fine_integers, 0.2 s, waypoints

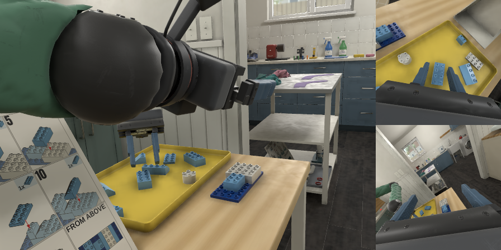R 826 -320 277, 40 91 -12, 85 -41 -33, 110. L 614 -83 64, 22 -60 -77, -94 -35 0, 44. Base. Camera 851 -747 314, -19 95 -24, 98 17 -7
82590,-32014,27654,-16957,-7354,-11995,11000,61427,-8319,6437,21611,-15074,7839,4426,0,0,0

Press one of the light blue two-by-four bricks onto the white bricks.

82647,-32115,27565,-16962,-7332,-11975,11000,60673,-8401,5806,21866,-14813,7897,4426,-4,-8,2
